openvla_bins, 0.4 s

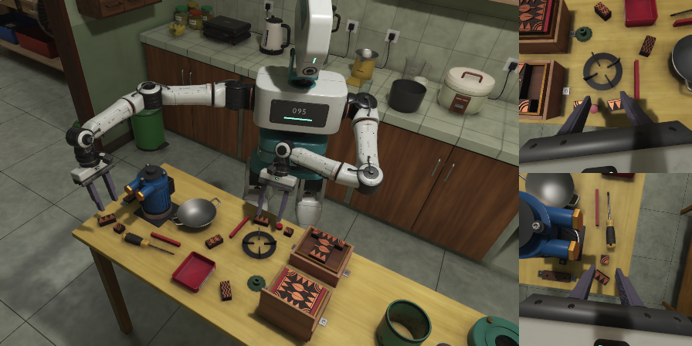R -530 102 1246, 8 82 57, -50 53 -68, 47. L 36 157 1339, -21 94 29, -93 -28 24, 69. Base. Camera 1056, 7 -76 -65

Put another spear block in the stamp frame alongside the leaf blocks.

124 170 164 128 128 128 95 112 125 148 135 124 121 138 128 128 128
